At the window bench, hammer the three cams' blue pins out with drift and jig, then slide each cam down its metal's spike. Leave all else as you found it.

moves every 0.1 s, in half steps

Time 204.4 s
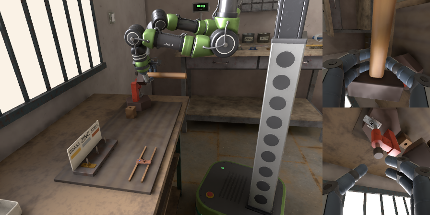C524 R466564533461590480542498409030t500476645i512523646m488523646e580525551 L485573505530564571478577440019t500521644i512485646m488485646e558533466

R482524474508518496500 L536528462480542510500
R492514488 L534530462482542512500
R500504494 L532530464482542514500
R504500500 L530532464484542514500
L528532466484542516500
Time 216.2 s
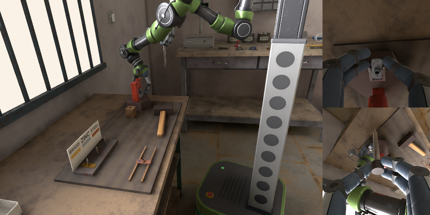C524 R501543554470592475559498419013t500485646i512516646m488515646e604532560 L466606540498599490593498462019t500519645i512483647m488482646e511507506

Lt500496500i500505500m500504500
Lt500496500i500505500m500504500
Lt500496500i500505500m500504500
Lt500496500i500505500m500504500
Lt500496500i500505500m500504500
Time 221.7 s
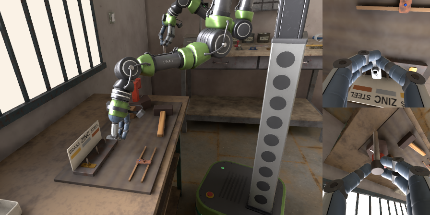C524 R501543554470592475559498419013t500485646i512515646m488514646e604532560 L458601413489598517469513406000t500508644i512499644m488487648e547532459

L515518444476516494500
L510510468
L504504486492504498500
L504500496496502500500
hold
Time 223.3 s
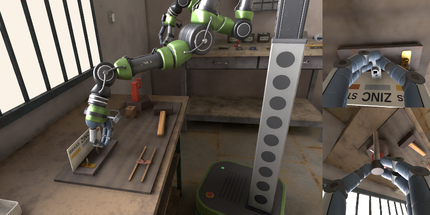C524 R500543554470592475559498419013t500485646i512515646m488514646e604532560 L442604410497599511460509409000t500508644i512499644m488487648e529526452

L496512502
L502514502
L502516500
L502522500
L502528500
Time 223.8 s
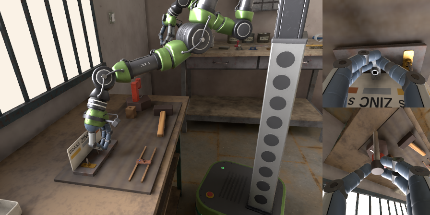C524 R501543554470592475559498419013t500485646i512515646m488514646e604532560 L441607410497599512459509409000t500508644i512499644m488487648e527526452

L502532500
L504530502m500511495
L504518502500500500500t500498498i500496500m500506496
Lt500508501i500486502m500498498
L502500500t500514502i500480503m500491500
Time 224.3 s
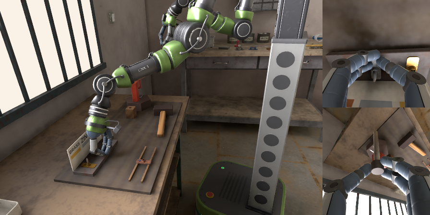C524 R501543554470592475559498419013t500485646i512515646m488514646e604532560 L442613410497599512459510409001t500510643i512495644m488488646e525525451

L502498500t500515502m500489500
Lt500509501m500492501
Lt500505500
Li500498500
Lt500503501
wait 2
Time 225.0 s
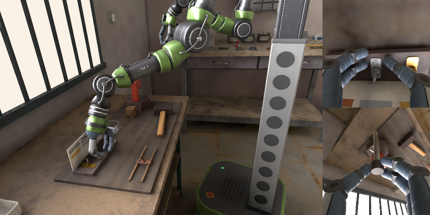C524 R501543554470592475559498419013t500485646i512515646m488514646e604532560 L441613410497599512459510409028t500523645i512478647m488478647e525525451

L510492498
L518484496
L532470492
L546460490i500499500m500499500
L566454485496498506500t500499500
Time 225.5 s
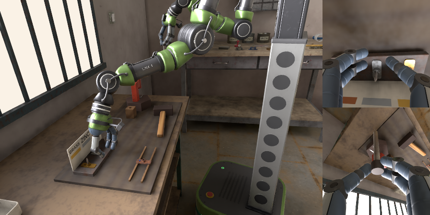C524 R501543554470592475559498419013t500485646i512515646m488514646e604532560 L445609409497599512459510409029t500525646i512478647m488478647e530527452

Rt500511496m500493498 L586454481492498512500
L602464475488498518500
L614478471486496520500
L618498469486496514500
L616512469490496508500
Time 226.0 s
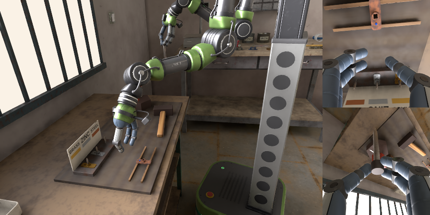C524 R501543554470592475559498419013t500485646i512515646m488514646e604532560 L466603404486599504461498408029t500524646i512477647m488477647e554533461

L604524471494496500500
L590530475500496494500
L566526481502496492500
L546520486502498492500
hold
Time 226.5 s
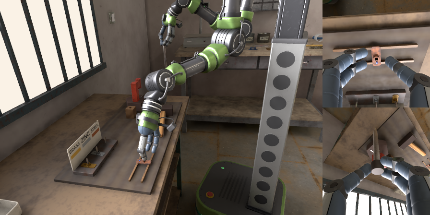C524 R501543554470592475559498419013t500485646i512515646m488514646e603532560 L483608399488599503463498407029t500524646i512477647m488477647e562533466

L514504498
hold
hold
hold
L500506500500498500500
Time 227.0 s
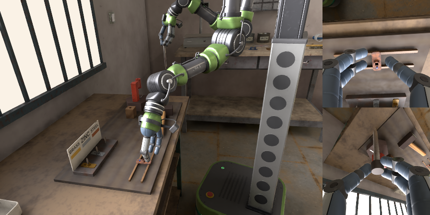C524 R501543554470592475559498419013t500485646i512515646m488514646e603532560 L485609399490599502463498407029t500524646i512477647m488477647e562533466

L500516500
L500524500500496500500
L502526500
L502524500
L502518502
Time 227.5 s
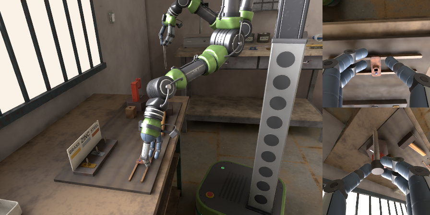C524 R501543554470592475559498419013t500485646i512515646m488514646e603532560 L484614398490599502465499406029t500524646i512477647m488477647e561533465

L502510502
hold
hold
Lt500495500i500505500m500505500
Lt500494500i500506500
Lm500505500
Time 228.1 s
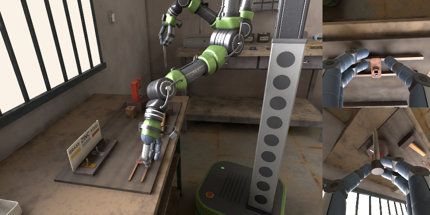C524 R501543554470592475559498419013t500485646i512515646m488514646e603532560 L484615398490599502465498406024t500521646i512480647m488480647e561533465

Lt500493500i500506500m500505500
Lt500493500i500506500m500505500
Lt500493499i500506500m500505500
Lt500493499i500506500m500506500
Lt500493499i500506500m500506500
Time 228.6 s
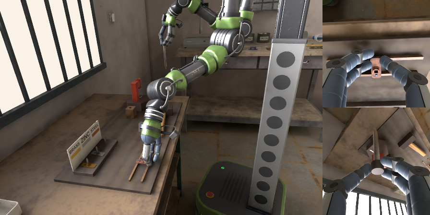C524 R501543554470592475559498419013t500485646i512515646m488514646e603532560 L484615398490599502465498406009t500514646i512488647m488487647e561533465

Li500506500m500506500
Lt500494500i500506500m500506500
Lt500497500m500504499
Lt500496498i500503498m500505498
Lt500492496i500505497m500508496
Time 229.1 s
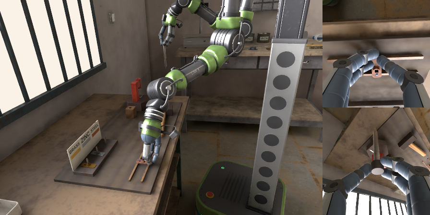C524 R501543554470592475559498419013t500485646i512515646m488514646e603532560 L484614399490599502465498406000t500509646i512496646m488489648e561533465

Lt500488494i500507496m500511495
hold
hold
L504490500498500502500
L502478502496500506500
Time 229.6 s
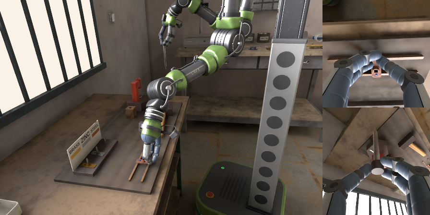C524 R501543554470592475559498419013t500485646i512515646m488514646e603532560 L484614399489599502465498406000t500508645i512500644m488488648e561533465

L500462506494498510500
L494450516496496514500
L482438538508492516500
L469430560520488516500
L455424578530484516500
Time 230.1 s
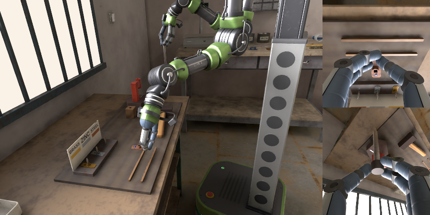C524 R501543554470592475559498419013t500485646i512515646m488514646e603532560 L480602405479598505470499405000t500508645i512500644m488488648e566533469

L447426589534480514500
L441430597536478512500
L439434599536478510500
L435440601536478510500
L433444603536478508500
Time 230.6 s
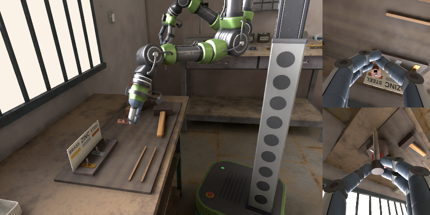C524 R501543554470592475559498419013t500485646i512515646m488514646e603532560 L467589426468592525485521403000t500508645i512500644m488488648e565533468

L431450605534478506500
L431454605532478502500
L429460607532476500500
L429464607532476498500
L429468609530474498500
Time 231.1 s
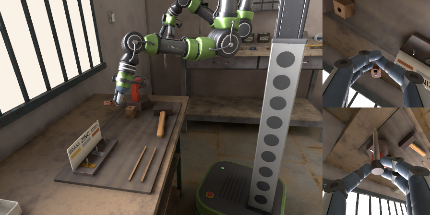C524 R501543554470592475559498419013t500485646i512515646m488514646e603532560 L451580449462584539501542409000t500508645i512500644m488488648e557533465

L431472611528474496500
L433476615526474494500
L433482617526474492500
L435486619524474488500
L439490621522472486500
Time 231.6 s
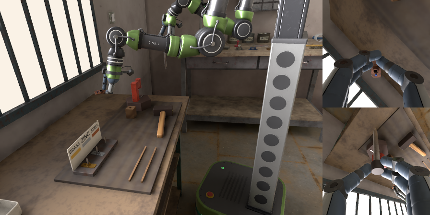C524 R501543554470592475559498419013t500485646i512515646m488514646e604532560 L436576474458578546521558421000t500508645i512500644m488488648e543532465

L443492623520472484500
L449498625518470484500
L457502628516470480500
L465508630512468478500
L475512632508468476500
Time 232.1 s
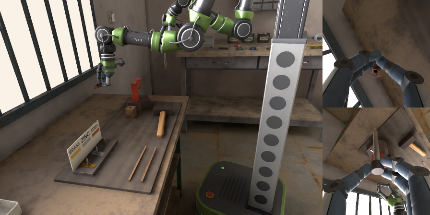C524 R501543554470592475559498419013t500485646i512515646m488514646e604532560 L425577501458579545546561436000t500508645i512500644m488488648e527527471

L487518634504466474500
L503522634500466472500
L519528632496466470500
L537532626492468470500
L555536619488470470500
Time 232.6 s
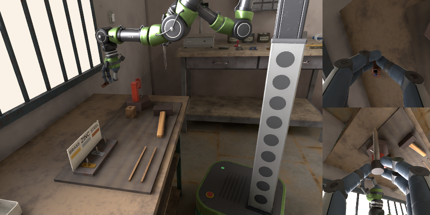C524 R501543554470592475559498419013t500485646i512515646m488514646e604532560 L427583528466587534572548449000t500508645i512500644m488488648e514519484

L573538609482472472500
L587540599480474474500
L599540587478478476500
L607540577476480480500
L613538567474482482500
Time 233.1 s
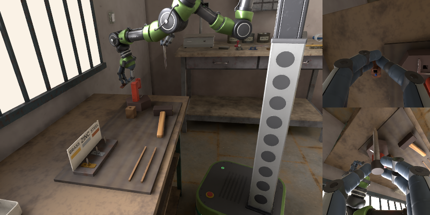C524 R501543554470592475559498419013t500485646i512515646m488514646e604532560 L446592548478596514587526458000t500508645i512500644m488488648e512512499

L617536559474484484500
L615534549476486486500
L608530541478488488500
L586522529482492490500
L560514521488494492500
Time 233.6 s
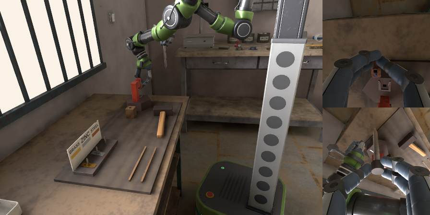C524 R501543554470592475559498419013t500485646i512515646m488514646e604532560 L468599557486599496592511463000t500508645i512500644m488488648e517510509

L532506510
Ri500489496
hold
L502498498
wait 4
L502498496
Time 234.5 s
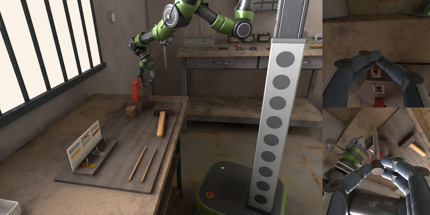C524 R501543554470592475559498419013t500485646i512515646m488514646e604532560 L471600558488599495593509464000t500508645i512500644m488488648e517509511

hold
hold
hold
L500504490498500498500
L498508480
L494514468496500496500
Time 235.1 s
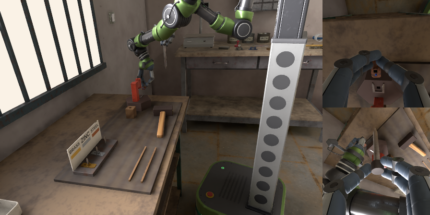C524 R501543554470592475559498419013t500485646i512515646m488514646e604532560 L470601557489599494593508464000t500508645i512500644m488488648e517509511

L492516460496500494500
L492516458
L492512462498500496500
L496508464
L496504470
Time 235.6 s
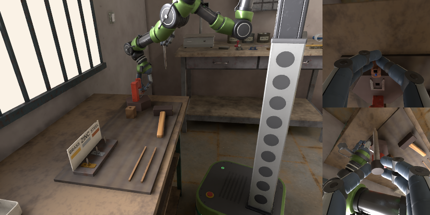C524 R501543554470592475559498419013t500485646i512515646m488514646e604532560 L468604549492599492593505464000t500508645i512500644m488488648e514509508

L496500472
L496500474
L498498474
L498498476
L498498476
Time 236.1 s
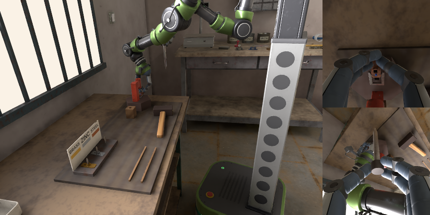C524 R501543554470592475559498419013t500485646i512515646m488514646e604532560 L467605543492599492593504464000t500508645i512500644m488488648e516512504

L496498476
L496498476
L498498480t500490495i500502499
L498498486t500496497i500497500m500508496
Lt500506500i500487502m500499498
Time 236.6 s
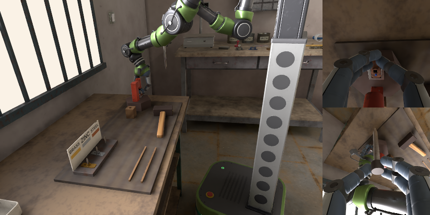C524 R501543554470592475559498419013t500485646i512515646m488514646e604532560 L466605539492599492593504464000t500508645i512499644m488487648e517514501

Lt500513500i500481502m500493498
Lt500514501i500483502m500491499
Lt500509501
hold
Lm500499500
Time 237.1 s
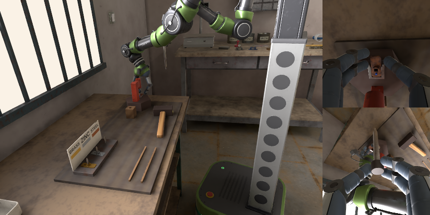C524 R501543554470592475559498419013t500485646i512515646m488514646e604532560 L466605539492599492593504464025t500522646i512480647m488479646e517514501

Lt500503500i500497500m500497500
L504496504502500502500
L506494508504500504500
L508492516508500508500
L510490524512500512500
L510490532516500514500
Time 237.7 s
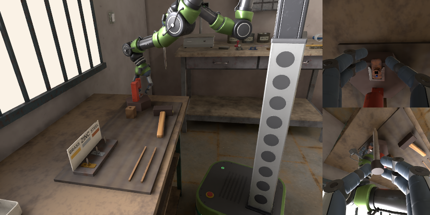C524 R501543554470592475559498419013t500485646i512515646m488514646e604532560 L467604541488599496593509464030t500524646i512477647m488477646e521517499

L510490532518500514500
L508490528514500512500
L506492518510500510500
hold
L502498504
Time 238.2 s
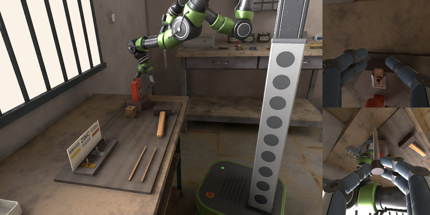C524 R501543554470592475559498419013t500485646i512515646m488514646e604532560 L468602547480598505592520465030t500524646i512477647m488477646e526521496

hold
hold
hold
L506500498504504500500t500504500i500495500m500496500
L510502496506508500500t500506500i500494500m500494500
L518508494512518500500
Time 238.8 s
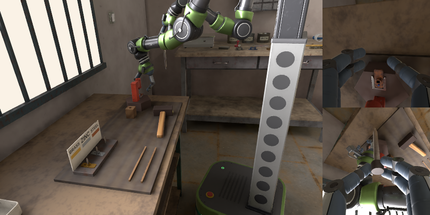C524 R501543554470592475559498419013t500485646i512515646m488514646e604532560 L469603547480598508591521463038t500528646i512473647m488473646e527522496

L526510492518528502500
L534514488524540502500
R500498498 L542514480530550504500
R494496494500502500500 L548512473534560506500
R482494488500504500500 L552506465538568508500
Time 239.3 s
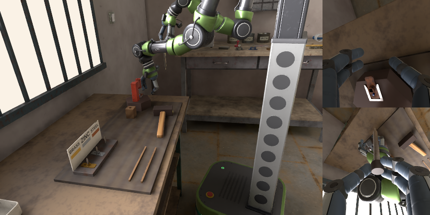C524 R500543554470592475559498419013t500485646i512515646m488514646e603532560 L476606544484593533574533441042t500530646i512471647m488471646e537528486

R462490476500508500500 L554500455538574510500
R444488463498512498500 L553494447536578512500
R430486455498514498500 L549488441532580516500
R425488449498516498500 L545482436530580518500
R423492449500516500500 L541478430526580520500
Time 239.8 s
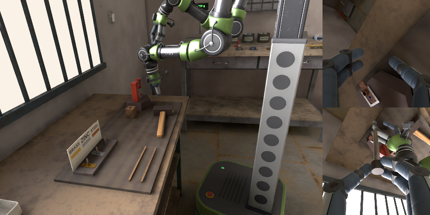C524 R487541545469592477551496414013t500485646i512515646m488514646e590529557 L487603533502581559528556422042t500530646i512471647m488471646e552533472

R423494447500516500500 L541476426524580522500
R425498449500516502500 L537476424520582524500
R425502449500516502500 L533476422516582526500
R427508451502514502500 L529478420510582526500
R430512453502514502500 L525480418506582528500
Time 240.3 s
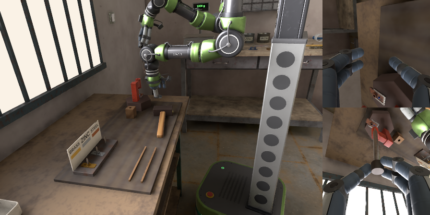C524 R470542535466592482541497409013t500485646i512515646m488514646e575522550 L494598517525575561472566430042t500530646i512471647m488471646e564533465

R446510463502512502500 L521484416502582528500
R462508474 L515488416500582530500
R482504486 L513494416494582530500
R494500494500502502500 L509500420490582530500
L503510420486580530500
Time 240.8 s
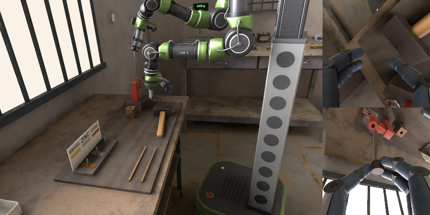C524 R463543530465592484537498407013t500485646i512515646m488514646e568518546 L497597499539584539425553461042t500530646i512471647m488471646e571533464

L499518424482578528500
L493526430480574528500
L491530438478566524500
L491532448480556520500
L492528460482544516500
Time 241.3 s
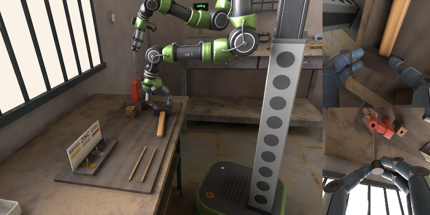C524 R463543530464592484536498407013t500485646i512515646m488514646e568518546 L494603484535593507406535497042t500530646i512471647m488471646e575532463

R504498502 L494522472486532512500
L498516484490520508500
L500508492
L502502498498504502500
hold
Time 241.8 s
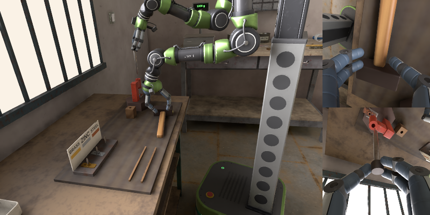C524 R463543530464592484536498407013t500485646i512515646m488514646e568518546 L493606481531595498405531507042t500530646i512471647m488471646e576532463

L502498500
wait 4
R504498502 L502498502
hold
hold
R504508502502500502500i500490497m500492497 L504506502500500504500
R506516504 L504512502500500508500
R508526504502500504500 L506520502500500510500
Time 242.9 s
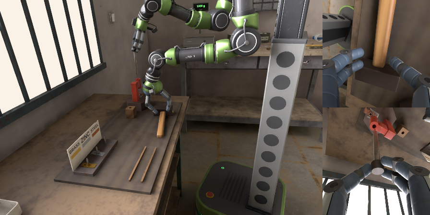C524 R463545531464592485536499407013t500485646i512516647m488514646e569519546 L493608481529596498404529507042t500530646i512471647m488471646e577532463

R506530502 L506522500502500512500
R506534502 L506524500502500510500
R502532500 L506524500502500510500
R504534502 L502520502
R502536500 L502518502
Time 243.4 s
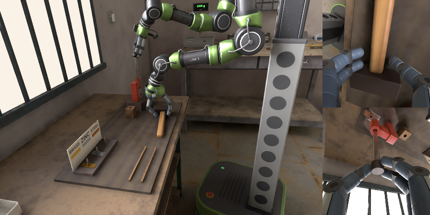C524 R464552531463592485537500407013t500485646i512516647m488514646e572520547 L494613481523597499403523507042t500530646i512471647m488471646e580532462

R504544502 L502514500
R504552500 L502512500
R504560500 L502508500
R502562500
R502556502
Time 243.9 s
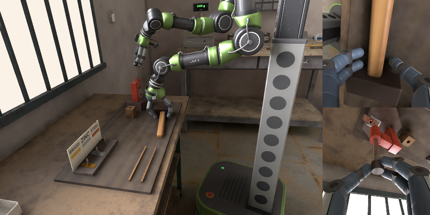C524 R464564531463592485537499407013t500485646i512516647m488514646e573521548 L494615481522597499403522507042t500530646i512471647m488471646e579532462

R502544502
R504526502
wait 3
R502498500
hold
R502500500t500519491i500483493m500486494 Lt500495500i500505500m500505500
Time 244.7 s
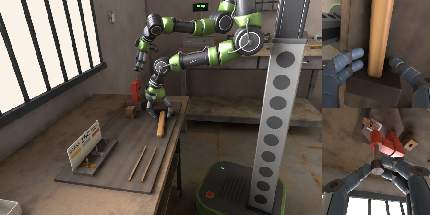C524 R464569531463592485536500407013t500485646i512516647m488514646e574521548 L494615481522597499403522507042t500530646i512471647m488471646e579532462

R502504500502500500500t500529484i500475488m500478489
R502508500t500530482i500473486m500476488 Lt500495500i500505500
R500510500 Lt500495500i500505500m500505500
Rt500516493i500486494m500488495 Lt500495500i500505500m500504500
R502504500500500500500t500499500i500500501m500501500 Lt500495500i500505500m500504500
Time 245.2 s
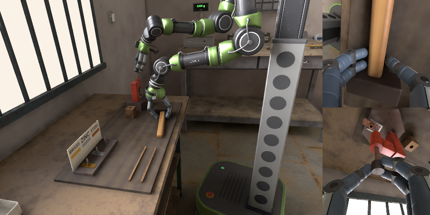C524 R464571531463592486537500407011t500487645i512515646m488513646e573521547 L494615481522597499403522507028t500523645i512478647m488478646e579532462

R502500500t500498500i500501500m500502500 Lt500495500i500505500m500504500
Rt500497500i500503500m500503500 Lt500500499i500501500m500504500
Rt500497500i500503500m500504500 Lm500501500
Rt500493500i500507500m500507500 Lt500487495i500511496m500508497
Rt500493500 Lt500474489i500520492m500517493
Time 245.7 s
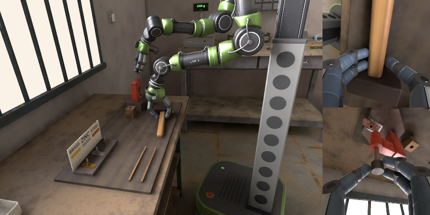C524 R464571531463592486537500407021t500481645i512520647m488518646e573521547 L494615481522597499403522507023t500521645i512481647m488480646e579532462

Ri500503500 Lt500467483i500527488m500525489
hold
Lt500470484
R504492502 L504490500498500498500
R504482502 L502478500498500494500
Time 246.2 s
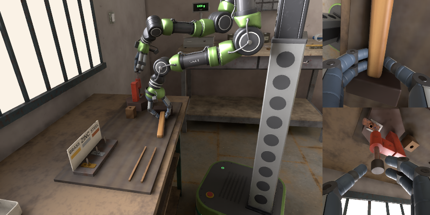C524 R463571531463592486537500407030t500476645i512523646m488523646e573521547 L494615481523597499403523507020t500518644i512481647m488481646e579532462

R508466506498500500500t500495500i500505500m500505500 L500460502498496490500
R514450512496498500500 L498442506500488486500
R528446532490494498500 L498434508500478482500
R547452560482486496500 L496428510500466482500
R565460583478478496500 L494430514502460482500
